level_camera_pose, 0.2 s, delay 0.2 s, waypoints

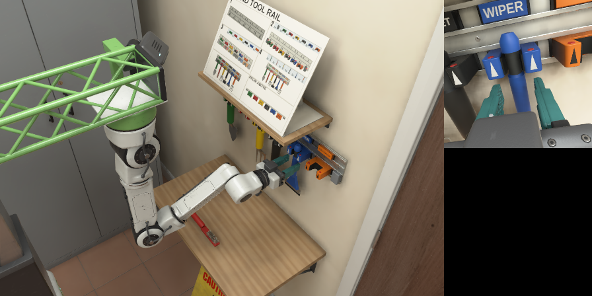R 241 1014 1029, 82 1 57, 57 0 -82, 45. Base. Camera 1375, 0 68 74, 100 0 0
R560753507582501557557500418045 B500500500

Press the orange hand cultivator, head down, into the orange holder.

R535771517576538552557500418045
